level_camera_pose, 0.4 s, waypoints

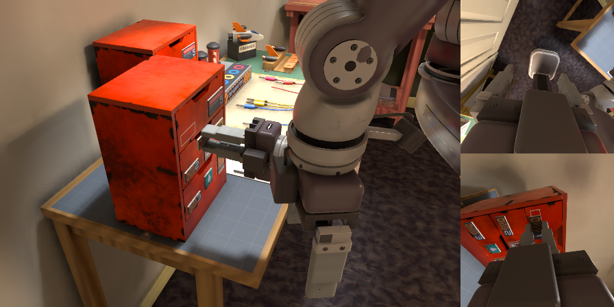R -38 352 568, -92 0 38, 0 -100 0, 21. L 86 320 288, 0 100 0, -6 0 100, 94. Base. Camera 591, 0 56 83, 100 1 0
R491588392408500538500400500021 L521580322500600500494500600094 B500500500

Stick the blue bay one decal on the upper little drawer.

R489588393408499538501400500020
